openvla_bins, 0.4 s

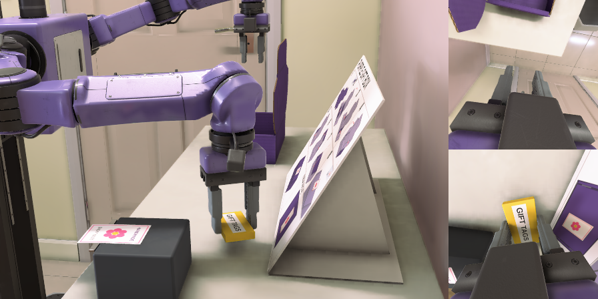R 16 115 875, 3 96 29, 97 -9 21, 47. L 80 -257 1541, 3 95 30, -98 -3 20, 37. Base. Camera 1198, -3 -95 -30

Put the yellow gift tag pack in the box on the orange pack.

130 96 191 129 144 134 122 128 128 128 128 128 128 99 128 128 128
